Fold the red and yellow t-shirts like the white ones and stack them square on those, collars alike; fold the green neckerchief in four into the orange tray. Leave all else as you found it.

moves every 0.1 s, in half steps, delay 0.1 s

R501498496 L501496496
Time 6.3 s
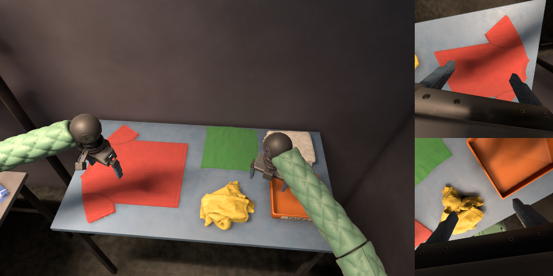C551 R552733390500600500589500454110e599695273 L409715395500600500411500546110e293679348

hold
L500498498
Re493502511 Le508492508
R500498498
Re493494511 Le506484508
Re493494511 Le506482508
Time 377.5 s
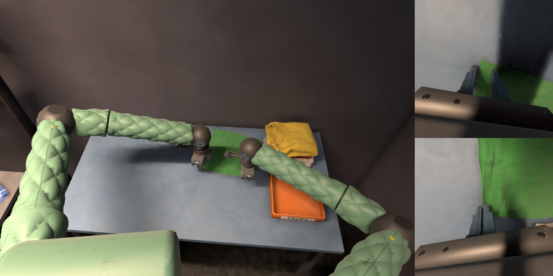C551 R538769419501600508510492599002e627700326 L490772434500600501527499596029e372676415

L500502498
L500502498
hold
hold
L499500496500500500497
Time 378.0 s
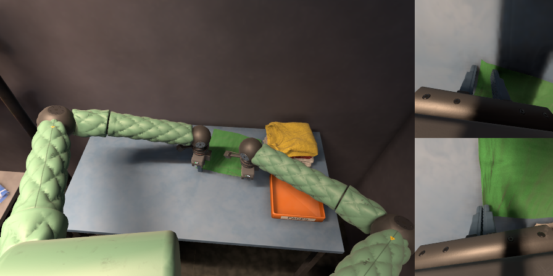C551 R538769419501600508510492599002e627700326 L490773434500600501527499596029e372677415

L498500493500500500492
hold
L498500493500500500493
L498500493
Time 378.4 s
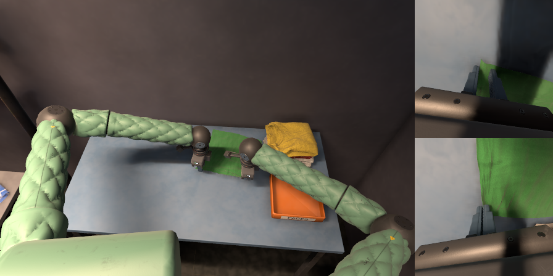C551 R538769419501600508510492599002e627700326 L490773434500600501527499596014e371677415

L498502493500500500497
L498502493
L498502493500500502494
L498502493500500502494
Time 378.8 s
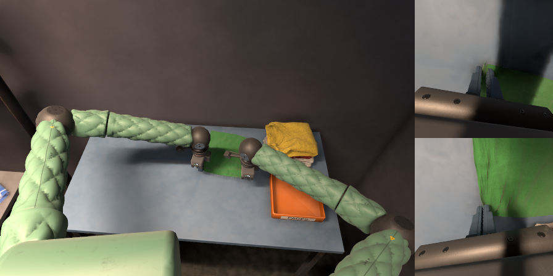C551 R538769419501600508510492599002e627700326 L490773433501600501527499596011e371677415

L498502493
hold
L497502495
hold
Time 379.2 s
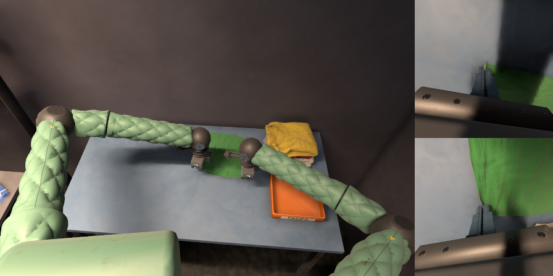C551 R538769419501600508510492599002e627700326 L490773432500600501527499596002e371677415

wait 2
R499498498 L496492493500498500500
R497498495 L493484488502496499500
R492496492 L488480481504494499500
R488496489e492500508 L482482473506492499500
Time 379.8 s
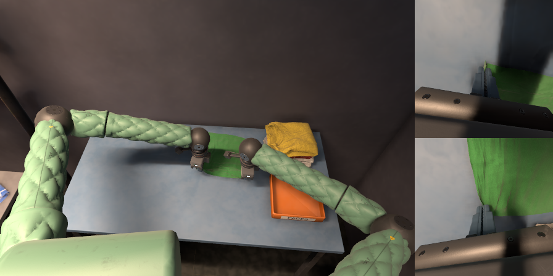C551 R538769419501600507509492599002e627701326 L489772431500600502525498597002e370677414

R483496484 L477486468506492499500
R480496481502500500500 L475490467504494499500
R479500478504500499500 L473496469504494499500
R478498480504500499500 L473496469504494499500
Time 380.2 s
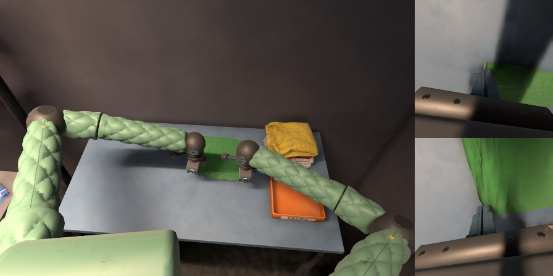C551 R535769416501600508510492599002e627700327 L485769426501600506521494598002e364675413

R477498478 L473496469504494501500e483502494
R477498478502500500500 L473496467504494501500e485500494
R477498478504500501500 L475498469504494499500e479500493
R475498475504500499500 L473498469504494499500
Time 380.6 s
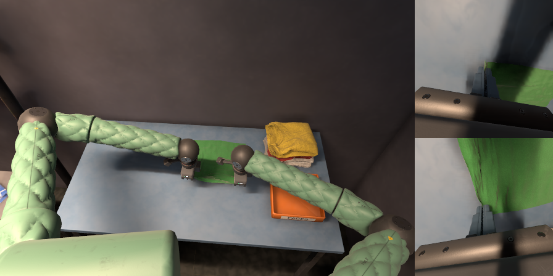C551 R530769412501599510510489599002e626702326 L479769419501600509516491598002e358675411

R475498475 L473498469504494499500
R475496475502500500500 L473498469504494499500
R478498474502500500500 L475498467
R481498469 L480498464502496500500
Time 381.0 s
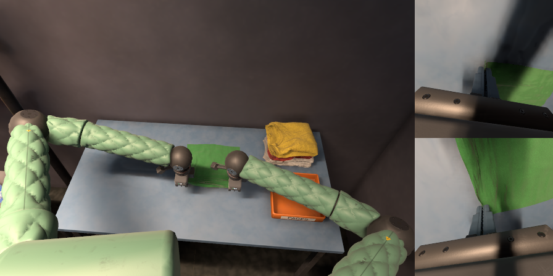C551 R524769407501599513510487599002e625703327 L473769412501599513511487599002e352675408

R484498465502500500500 L483498461
R487498462 L485498459
R489498460 L489498460
R492498459e503502495 L491498461e498502500
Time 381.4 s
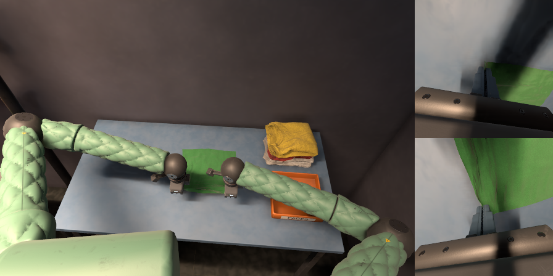C551 R520769401501599514509486599002e626705325 L469769405501599514509486599002e349676406

R494500457 L494498459e504504501
R494500457 L496498458e501504502
R496500458 L496498456
R498498458 L496500458
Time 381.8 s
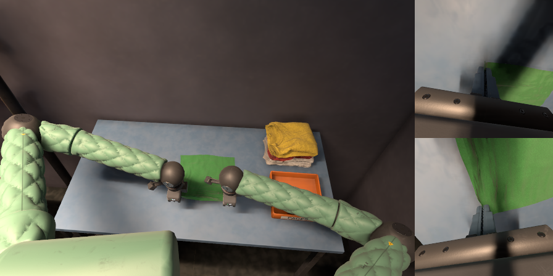C551 R518769391501599514509486599002e628705323 L467769396501599514509486599002e348677406

R496498458 L496500458
R496498460 L496498460500500500500
R497498468 L498498467
R499498477 L499498477
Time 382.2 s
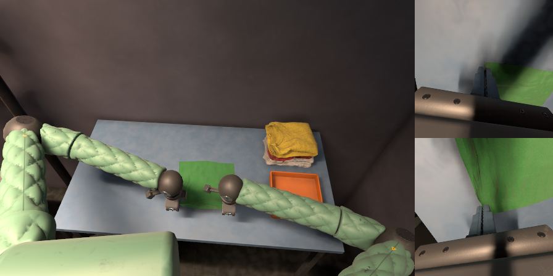C551 R517769383501599514509486599002e629706319 L466769387501599514509486599002e348679406

R499498487
L499498496
hold
R500498498
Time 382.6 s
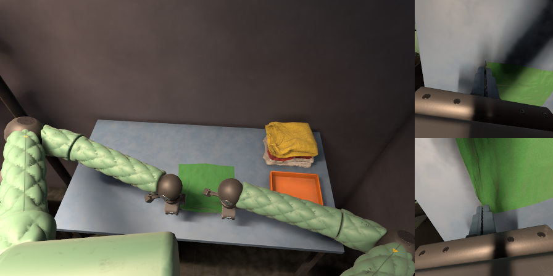C551 R517769380501599514509486599002e630707318 L466769384501599514509486599002e348680406

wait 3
R503498497
hold
R500498498
hold
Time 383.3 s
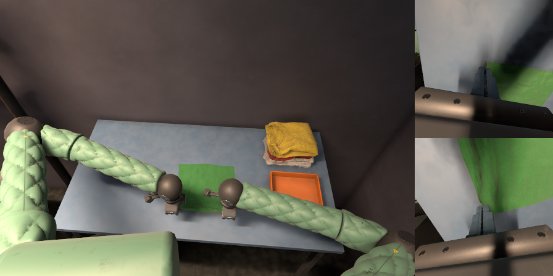C551 R517769379501599514509486599002e630707318 L466769384501599514509486599002e348680406

hold
L500496500
R501490506496500499500 L501490506496500501500
R502484515492500500500 L501484513494500501500
R502478519490500500500 L502478519492500500500
R501476521490500500500 L501478521489500501500
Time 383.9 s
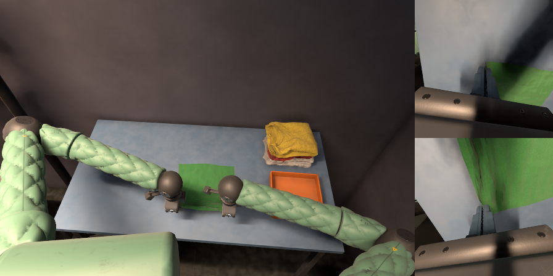C551 R518768381501599511510489599002e629706320 L466768386501599511509489599002e348679405

R503474523489500501500 L501476523487500501500
R503474523489500501500 L503476521487500501500e501482502
R504472526487500501500 L502472525487500501500e501480502
R504472526485500501500 L502472525487500501500e501482502
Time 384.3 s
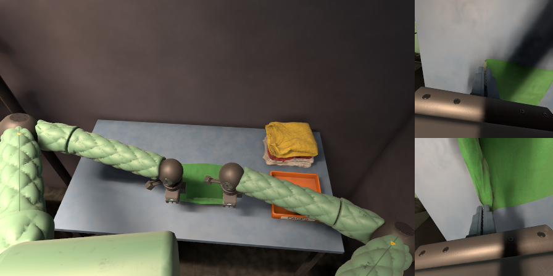C551 R518763387500600503510497600002e628703324 L467763391500600502509498600002e346675405

R503472528485500501500 L502472527485500502500
R503472530485500502500 L503472528485500502500
R505472530485500502500 L503474528485500501500
R505472530485500501500 L503472530485500501500
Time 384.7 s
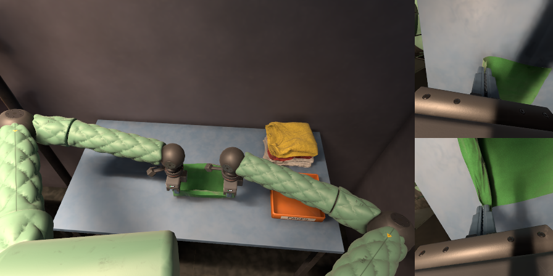C551 R519758393499600492509509599002e625700329 L467758397499600491509509599002e346671405

R503474530485500501500 L501474529485500502500
R504476532483500502500 L503476530485500502500
R504482532483500502500 L503482530483500502500
R505488530485500501500e473492533 L503490532483500502500
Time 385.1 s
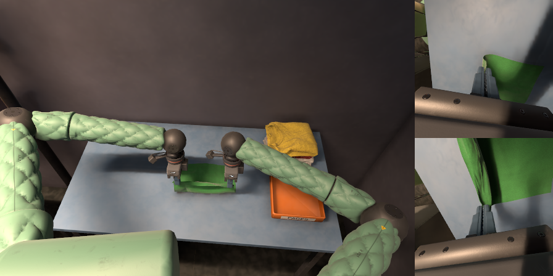C551 R519753400498598479509521597002e621697335 L468753404498598480509520597002e346669406

R504496532485500501500 L503498532485500502500
R504504532484500500500 L503504530485500502500
R505514530484500500500 L503512530485500502500e530510513
R505518530485500502500 L503518530483500502500e532514514
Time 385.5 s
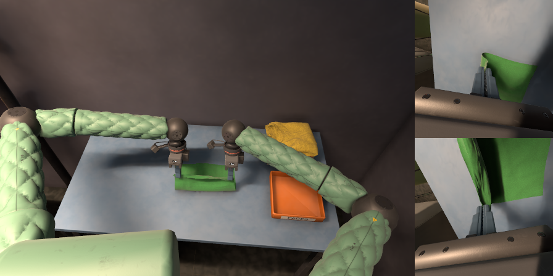C551 R520752408497595468509532594002e616696341 L468753412497595468509532594002e349671407

R507522531485500502500e464510528 L501520529485500502500
R505524530485500501500e463494534 L502522527485500502500
R505524528485500501500e461482540 L502524527485500501500
R505526528485500501500e458494537 L502526527487500501500
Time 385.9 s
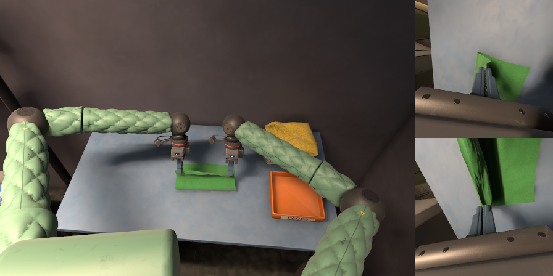C551 R521757415495590457509544590002e609697347 L469757419496590456508544589002e354673409

R505524528485500501500e455506534 L502524527487500503500
R504524526487500501500e454498538 L502522525487500503500
R506524524488500499500e456488537 L502522525487502501500
R504520524490498500500e455494534 L501520523489502501500
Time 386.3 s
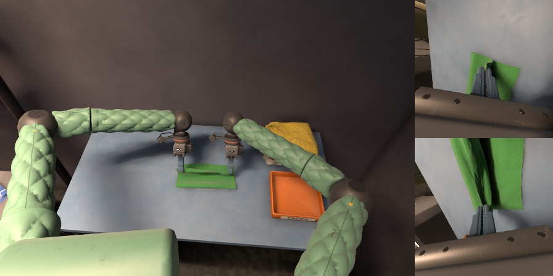C551 R521763422494584447508554584002e603695353 L469763425495584447508554584002e359678410

R503512513494498501500 L501512511493500502500
R504502501498500500500
hold
hold
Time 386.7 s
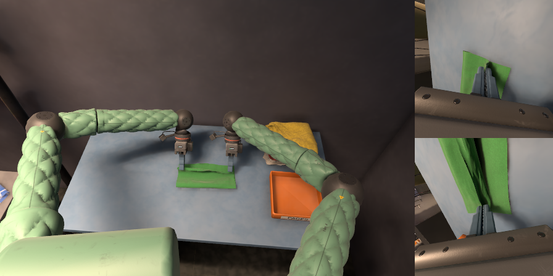C551 R522767425494581442508558581002e598694356 L469767428495581442508559581002e362680411

hold
R501502502 L499500504500500500500
R502504509498500500500 L498504508498500501500
R503508511494500499500 L500508510496500501500
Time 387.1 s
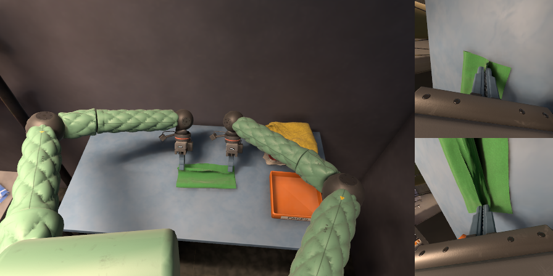C551 R522767425494581442508558581002e598694357 L469767429495581442508559581002e362681411

R505508514494498499500 L501508511496500501500
R505510514494498501500e461504523 L499508512494500501500
R505508514494500501500e461496525 L500508510493502502500
R506506510496500499500e465492524 L499508506
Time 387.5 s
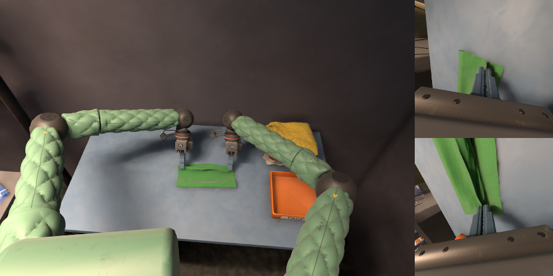C551 R522769429494578438507562578002e593695359 L469769432495578438507562578002e365683412

R505502505496500499511e471492518 L499504504498500501510
R505496497e478498513 L497496497
R502490492500498500510e485500509 L498488493500500500518
R500490490 L500488492
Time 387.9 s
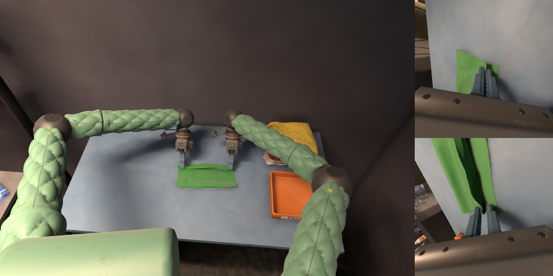C551 R523770431493576436508565576013e591692362 L469770433494576436507564576011e366684412

R500494492 L500494490
R499494494
L501494496
R501494496
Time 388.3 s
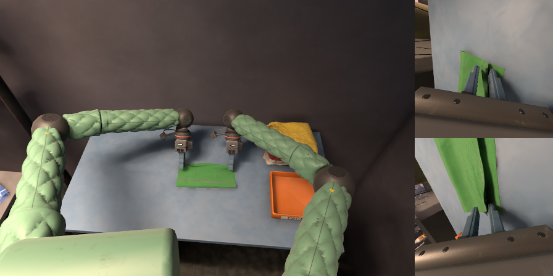C551 R522769429494577436507564576020e592691361 L469769432494577436507564576020e365683412

R501496496500500500503
hold
hold
hold
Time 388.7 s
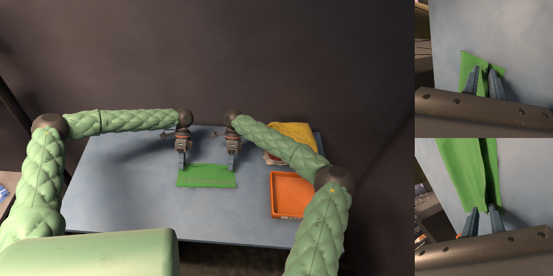C551 R522769429494577436507564576023e592691361 L469769431494577436507564576020e365683412

hold
hold
L501496496
L503496497
L503496497
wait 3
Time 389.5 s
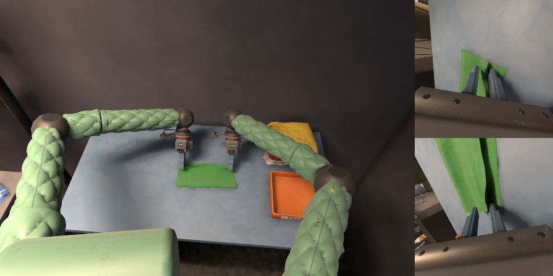C551 R522769429494577436507564576023e592691361 L469769431494577436507564576020e365683412

R502496499508500500504 L500496498506500499507
R502496500515500499510 L500496500515500499512
R502496500521500497500 L502496499521500499500
R500498500526500496504 L502498500527500498515
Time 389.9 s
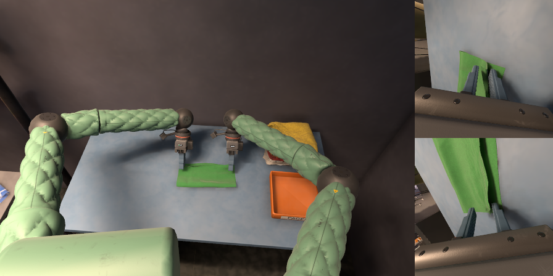C551 R523769429494580440507560579033e594690360 L469769431495580440508560579022e364682412

R502498500527502498500 L500498500528500497500
R500498502529500499503 L500496500528500497504
R501498502530500497500e519490488 L502498500528500497500
R502498500527500498503 L502500500527500498500
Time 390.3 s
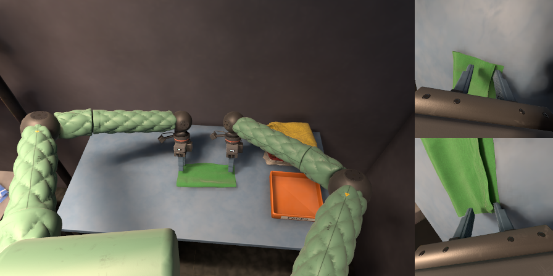C551 R522769430496591460509540591040e601688356 L469769432497591459509541591041e359679410

R502500500527500498500 L500502500527500498500e500486502
R500504500527500498500 L502502499529500499504
R500502500528500497500 L502500500530500497500
R502502499528500497503 L500502498528500497500
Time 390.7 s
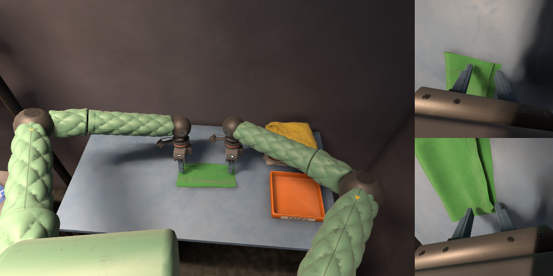C551 R523770431498598479509521597043e607686352 L470770432498598479509521597045e356675410

R500502498521500499500 L500500500521500497500
R502500499513500499500 L500500498513500499500
R502498500506500499500
L502498499502500500500
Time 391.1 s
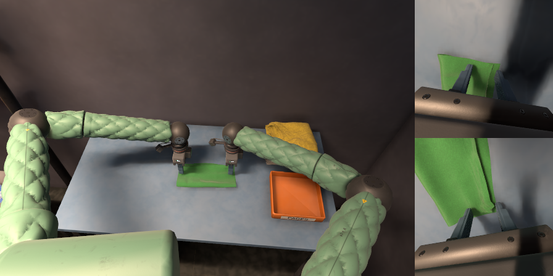C551 R523770431500600493509507599046e611685349 L469770432500600493510507599045e353674409

hold
hold
R501484494504508499497e497494503 L502484499500504500500
R502472492509516498500 L504474499500508500497
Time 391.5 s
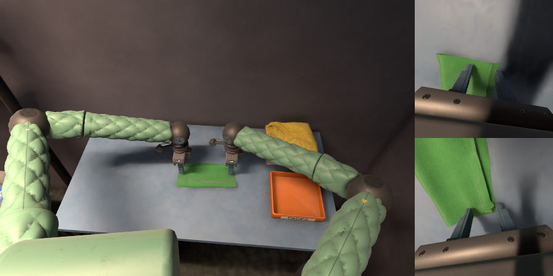C551 R523771431499600493509507599046e611685349 L470770433500600493510507599045e353674409

R503468488511524499497 L511470499500516498500
R504472483511530499500 L516474500500522498500
R504476483510532500500 L520478503500526498500
R504482483510534500500 L520484503500528500497
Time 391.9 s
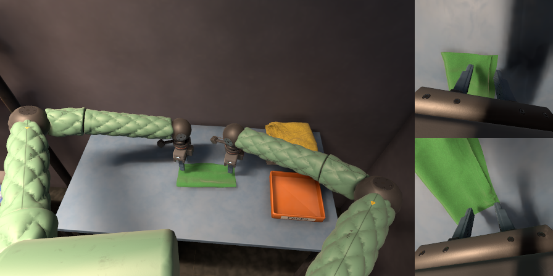C551 R523764429500600501529499596042e615682346 L472765433500600493523507597042e354672409

R504488483510534500500 L522486501500528500500
R502490482508534502497e511504488 L525488500500528498500
R503492480507532504500 L527490500500530498500
R503492478507532504500 L530490503500532498500e540502514
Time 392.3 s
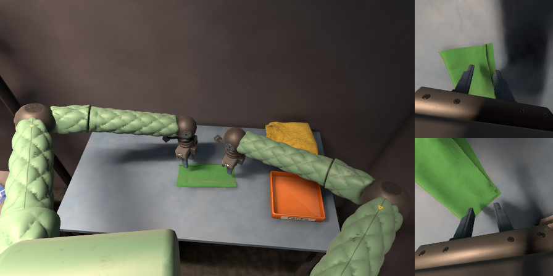C551 R524763426500600507550494587039e619682342 L476763434499600493541507591039e358671411

R506494477507534504500 L534492504500532498500e544502515
R504494476507534504500 L536494503500532498497e548504516
R504496476505534505500 L536494503500534498500e546504515
R503494478505532505497 L538492503500534498500
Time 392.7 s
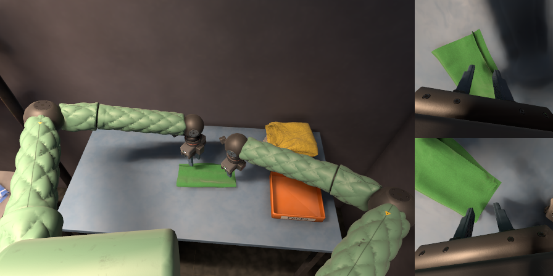C551 R524762421500599513570491571039e622683338 L483762435499600493561506579036e365670413

R503494478505532505500 L540492504500534500500
R503496478506532508500 L541494500498534500500
R503496480506532508500 L541496500499534498500
R500496482504532507500 L544496498500534498500
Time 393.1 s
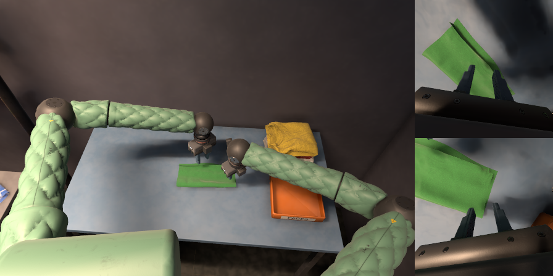C551 R525761417499598517587493549036e626686333 L493761436498600493581506558036e374670416

R500496482502532507500e504512491 L548496497500534498500
R500498484502530507500 L550496496500534498500
R499500487502528507500 L553500493500534498500e567508510
R497504487502528507500 L560502490500534498500e574510510
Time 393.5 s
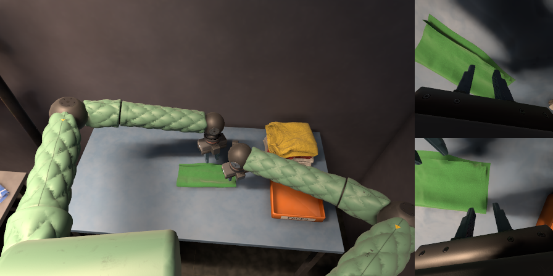C551 R525761413498598520596496527036e628688330 L503761436497600493594505535036e383671418

R497504489502526507500 L563504489500534498500e576514508
R496508491502526507500 L563510487500534500500e575518506
R496508491502526507500 L565512487502534499500e575516504
R496514491501524506500 L563516487502532499500
